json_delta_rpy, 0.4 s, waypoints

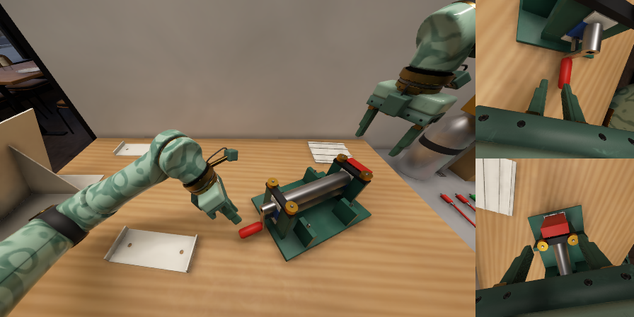R 514 -332 222, 1 0 -100, -91 -41 0, 74. L 400 12 75, -12 -51 -85, -91 -28 30, 24. Base. Head 1 42. Camera 199 0 447, 74 1 -67, 1 -100 0

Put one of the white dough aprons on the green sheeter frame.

{"right": {"position": {"x": -0.2, "y": 0.6, "z": 0.3}}, "left": {"position": {"x": 85.3, "y": 85.3, "z": -1.3}, "rotation": {"roll": 10.6, "pitch": -17.5, "yaw": -28.3}}, "base": {"forward": 0.0, "left": -0.2, "turn_left": 0.0}}
